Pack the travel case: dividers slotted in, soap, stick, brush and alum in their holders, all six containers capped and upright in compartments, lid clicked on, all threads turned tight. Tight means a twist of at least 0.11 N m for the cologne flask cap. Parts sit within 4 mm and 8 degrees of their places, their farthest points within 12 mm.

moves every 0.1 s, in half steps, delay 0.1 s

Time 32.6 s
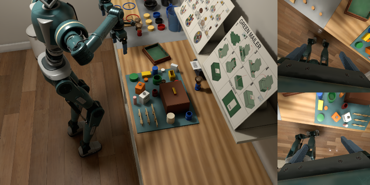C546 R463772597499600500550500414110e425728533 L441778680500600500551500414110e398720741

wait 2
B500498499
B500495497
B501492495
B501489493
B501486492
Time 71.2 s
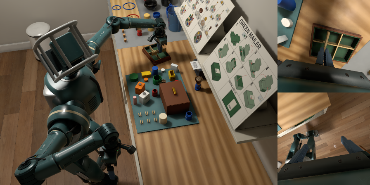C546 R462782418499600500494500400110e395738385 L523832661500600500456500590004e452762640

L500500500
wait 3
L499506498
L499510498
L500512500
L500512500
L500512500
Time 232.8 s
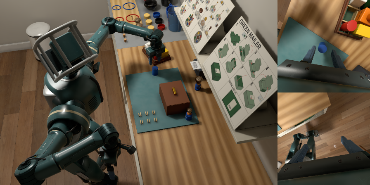C546 R462782418499600500494500400110e395738385 L513823621494599511588500547052e446765643

L501512497
L499504498500500500500
hold
hold
hold
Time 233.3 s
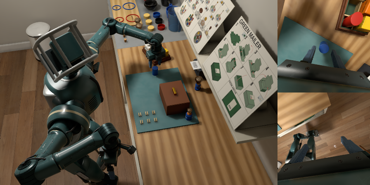C546 R462782418499600500494500400110e395738385 L513826620495599511591500542052e447766643

L501510502
L504522502502498499500
L503536501
L500542500500500500500
L500536500
L500522500
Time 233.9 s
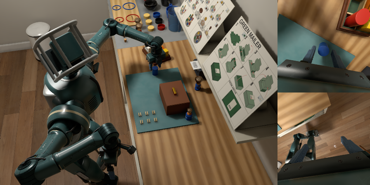C546 R462782418499600500494500400110e395738385 L513832620495599512590499543052e448768642

L500510500
hold
L500500500
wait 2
L500500500500500500460
L500500500500500500460
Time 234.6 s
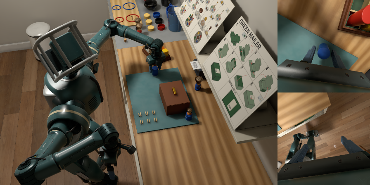C546 R462782418499600500494500400110e395738385 L513836620495599512590500543052e448768642

L500500500500500500460
L500500500500500500460
hold
hold
L500490500
L500472500
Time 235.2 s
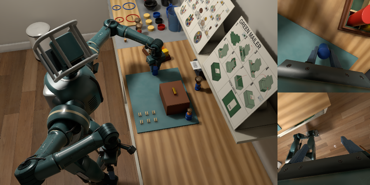C546 R462782418499600500494500400110e395738385 L513836620495599512590500543037e448768642

L507448489500506500500
L515428467500518500500
L526424444500532500500e537480484
L535432427501544502500e553478475
L541446414501550502500e562482464
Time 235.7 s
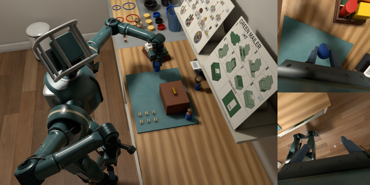C546 R462782418499600500494500400110e395738385 L517820612497599512596500528037e451765641

L544458407500552500500e565488460
L546466406500554500500e566488455
L547470405500554500500e566486447
L546478403500554500500
L546482403500556500500
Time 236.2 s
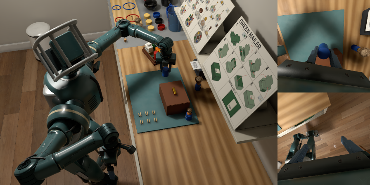C546 R462782418499600500494500400110e395737385 L528811590502599513599500484037e468761630

L545482402500556500500
L545488402499556498500
L545490402499556498500
L548492402500556500500
L548494402500556500500
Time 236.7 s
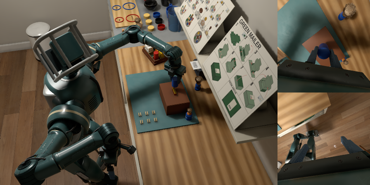C546 R462782418499600500494500400110e395738385 L541807562508599510575501434037e483759612

L547498401499556498500
L545504402499556498500
L544508404500554500500
L541516411500550500500
L534526425499542498500
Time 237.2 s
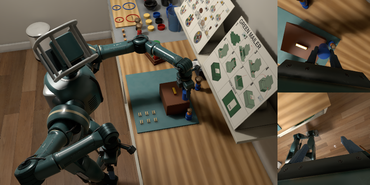C546 R462782418499600500494500400110e395738385 L553807536511599505534501406037e493759588

L523530450499530498500
L513530475499516498500
L505522492
hold
hold
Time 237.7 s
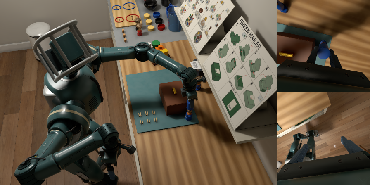C546 R462782418499600500494500400110e395738385 L557814527512599503516501401037e495762576

hold
L500500500
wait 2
L498510501501500502500
L498520501
L500536500
L500542500
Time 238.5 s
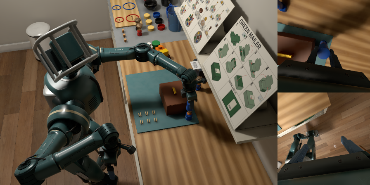C546 R462782418499600500494500400110e395738385 L557816527512599503516501401037e495763575

L500538500
L500524500
L500512500
hold
hold
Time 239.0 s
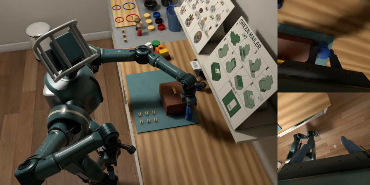C546 R462782418499600500494500400110e395738385 L557824527512599503516501401037e495767575

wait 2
L500504500
L502510499
L502512499
L500512500
L500512500
L500514500
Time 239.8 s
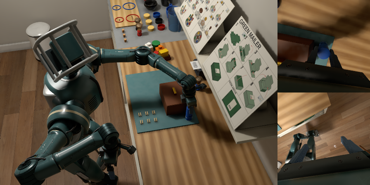C546 R462782418499600500494500400110e395738385 L557826527512599503516501401037e495768575

hold
hold
L500506500
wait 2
L500514500
L500520500
L500524500
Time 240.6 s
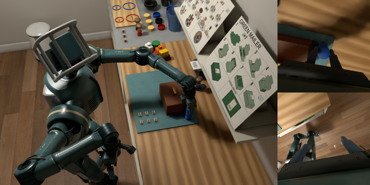C546 R462782418499600500494500400110e395738385 L558827527512599503516501401037e495769575

L500528500
L500530500
L498528501
L498520501
L500512500
L500510500
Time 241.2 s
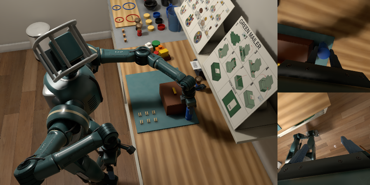C546 R462782418499600500494500400110e395738385 L557827527513599503516501401037e495769575

hold
hold
L500502500
hold
hold
hold
L500500500
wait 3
